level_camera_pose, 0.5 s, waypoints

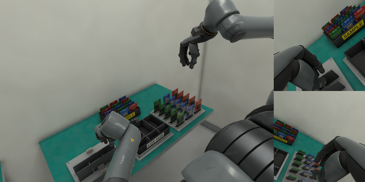R 183 277 641, 0 100 0, -42 0 91, 17, tips 17 30 124, 25 64 125, 6 64 124, -13 40 67. L -166 550 514, -5 100 6, 62 8 -78, 9, tips 16 -34 123, 25 -59 124, 6 -60 125, -13 -40 67. Camera 643, -5 52 86, 100 9 0
R546569410500600500458500591017t500500500i500500500m500500500r500500500 L459638378495600506562508422009t500500500i500500500m500500500r500500500

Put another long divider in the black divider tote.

R546569410500600500458500591018m500499500 L442641372494600506563508423009i500499500
